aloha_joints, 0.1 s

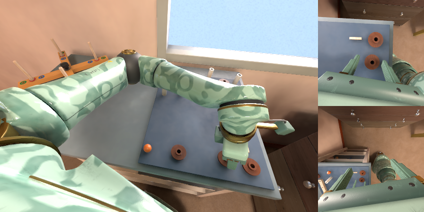R joints 153 73 -113 116 -117 137 -130, 390 -362 257, 0 0 -100, -84 -54 0, 110. L joints 89 10 -85 112 -136 94 -9, 384 -91 51, 5 -33 -94, -99 -14 0, 64. Torso joints 246. Base. Head 30 52. Camera 171 37 433, 53 31 -79, 50 -87 0
[1.550, 0.167, -1.484, 1.949, -2.369, 1.640, -0.161, 0.58, 2.672, 1.274, -1.970, 2.026, -2.035, 2.386, -2.275, 1.00, 0.246, 0.000, 0.000, 0.000, 0.524, 0.906]

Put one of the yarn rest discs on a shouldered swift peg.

[1.539, 0.168, -1.493, 1.957, -2.382, 1.634, -0.150, 0.58, 2.672, 1.274, -1.970, 2.026, -2.035, 2.386, -2.275, 1.00, 0.246, 0.000, 0.000, 0.000, 0.524, 0.907]
